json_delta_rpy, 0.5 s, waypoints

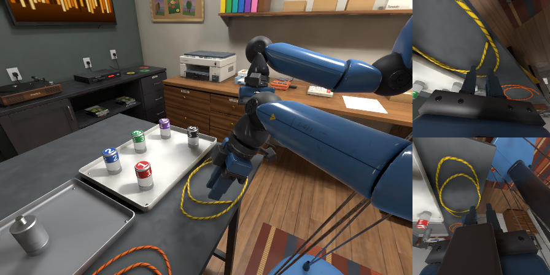R 372 62 951, -28 28 -92, -70 -71 0, 24. L 321 250 872, 23 35 -91, -85 53 -1, 24. Base. Camera 56 482 1223, 68 -53 -50, -61 -79 0

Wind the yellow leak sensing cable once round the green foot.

{"right": {"position": {"x": -8.6, "y": 13.8, "z": -0.3}, "rotation": {"roll": 1.0, "pitch": 1.5, "yaw": -1.5}}, "left": {"position": {"x": -3.7, "y": 3.2, "z": -8.0}, "rotation": {"roll": 0.1, "pitch": 0.0, "yaw": 0.0}}, "base": {"forward": -0.2, "left": 0.2, "turn_left": 0.0}}
